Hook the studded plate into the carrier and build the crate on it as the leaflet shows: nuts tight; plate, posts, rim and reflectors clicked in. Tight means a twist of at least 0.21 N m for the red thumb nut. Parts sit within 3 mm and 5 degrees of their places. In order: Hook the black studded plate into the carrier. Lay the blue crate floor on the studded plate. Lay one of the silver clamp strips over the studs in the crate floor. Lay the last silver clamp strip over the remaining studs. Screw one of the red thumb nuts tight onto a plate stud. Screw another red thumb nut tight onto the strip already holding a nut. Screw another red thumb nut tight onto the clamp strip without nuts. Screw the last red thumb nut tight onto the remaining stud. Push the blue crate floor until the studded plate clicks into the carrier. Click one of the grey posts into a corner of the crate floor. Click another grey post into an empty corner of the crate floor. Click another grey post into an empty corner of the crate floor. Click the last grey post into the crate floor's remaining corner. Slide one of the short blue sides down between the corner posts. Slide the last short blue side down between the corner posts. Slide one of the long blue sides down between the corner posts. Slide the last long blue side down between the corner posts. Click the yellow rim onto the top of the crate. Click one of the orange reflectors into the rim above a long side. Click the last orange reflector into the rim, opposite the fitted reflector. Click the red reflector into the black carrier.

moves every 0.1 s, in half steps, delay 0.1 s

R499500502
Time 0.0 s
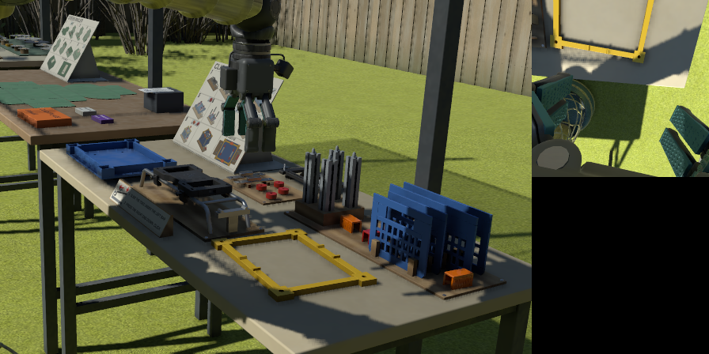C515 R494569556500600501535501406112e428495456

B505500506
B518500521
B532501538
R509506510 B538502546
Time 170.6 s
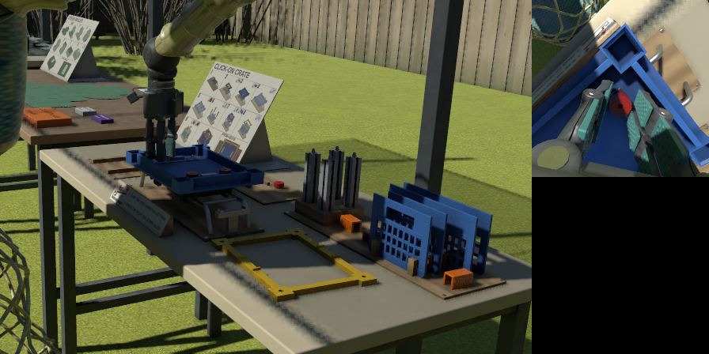C515 R438605681499600501533500595031e498483598

R499500502500402500500e499496504
R498500499498402499500e498494506
R498500499500400500500e496492505
R500500500500400500500e497492503
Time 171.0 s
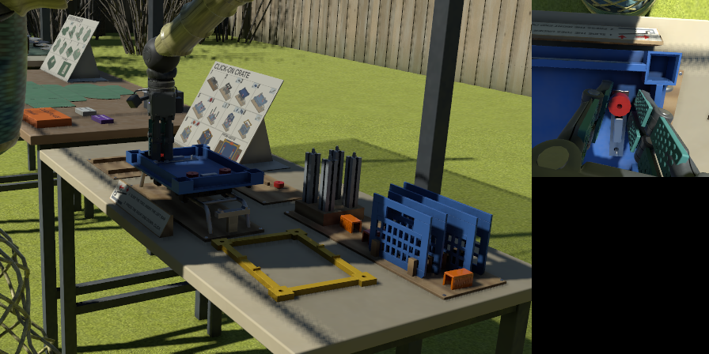C515 R437605682499600500459499591031e498482599

R503498499500400500500e497496501
R500498500500402500500e501498498
R500500500500402500500
R500500500500400500500e496492505
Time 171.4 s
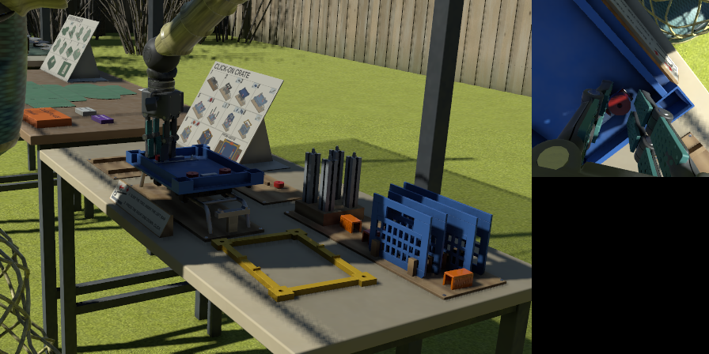C515 R438605682499600500408499539031e497481599

R499498502500400500500e500498500
R498500499500402500500e500500500
R500500500500414500500
R500500500500450500500e497498503
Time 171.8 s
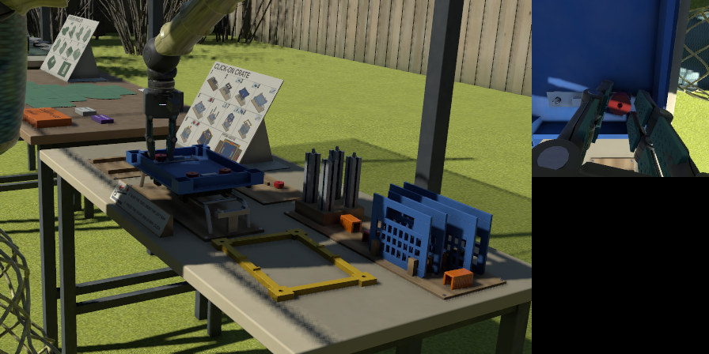C515 R438605681499600501406499466031e497480600

hold
hold
hold
R500500500500542500481e503506497
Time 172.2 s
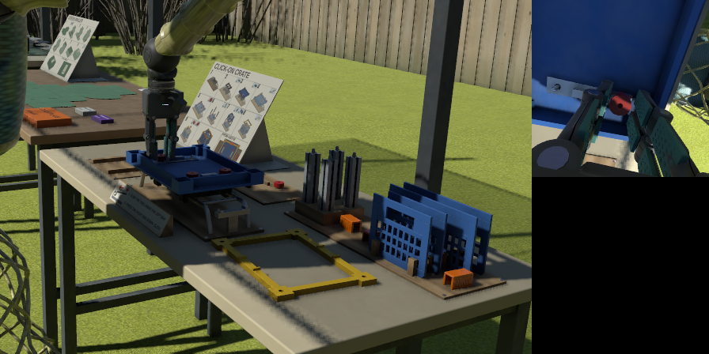C515 R438605682499600501412499453031e497479600

R497500501500584500500
R499500502500600500500e499502502
R497500501500600500500e503508497
R498500499500600500500e504508495
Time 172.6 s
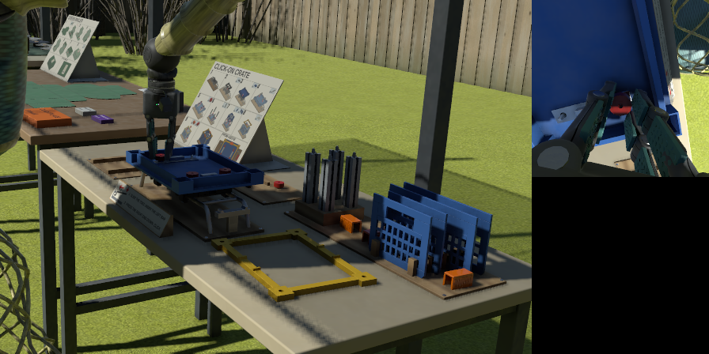C515 R438605682499600500401499511023e497479600

R498500499500600500500e504504495
R498500499500600500500e501504498
R497500501500600500500e504506495
R497500501500598500500
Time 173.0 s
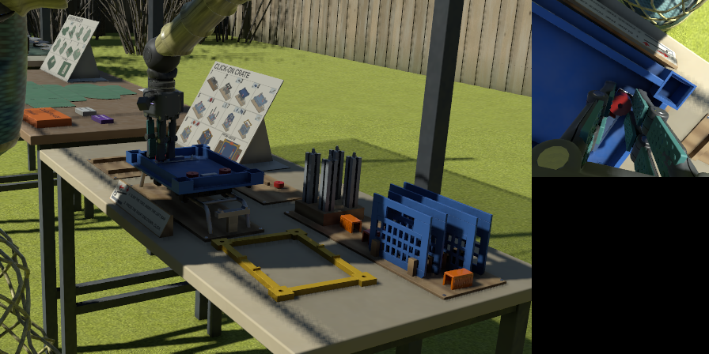C515 R438605682499600500435499576023e497481599

R497500501500598500500e504504495
R497500501500600500500e505508493
R497500501500600500500e504508495
R497498501500600500500e504506495
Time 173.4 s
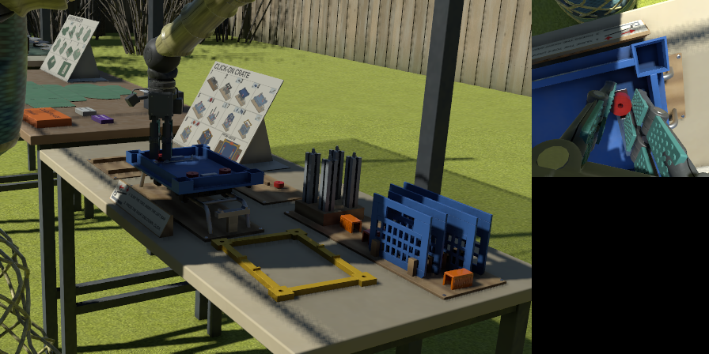C515 R438605682498600500505500600023e498482599

R497498501500600500500e501504498
R497498501500600500500e501504498
R497498501500598500500e504510495
R497498501500598500500
